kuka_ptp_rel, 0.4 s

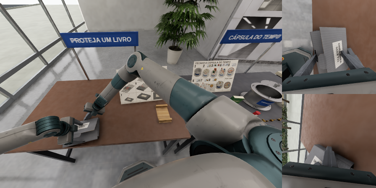R joints 90 -7 -139 77 -136 -5 -34, 598 243 29, 8 70 -70, -7 -70 -71, 0. L joints 70 57 -97 131 -129 75 164, 484 265 57, 25 -3 -97, 96 -10 25, 104. Torso joints 764. Base. Camera 130 -26 688, 63 -24 -74, -36 -93 0

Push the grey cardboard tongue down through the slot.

R: GRIP(0.2)
L: PTP_REL {A1 -0.49, A2 0.47, A3 0.16, A4 0.61, A5 1.39, A6 0.47, A7 -0.46}
L: GRIP(118.6)
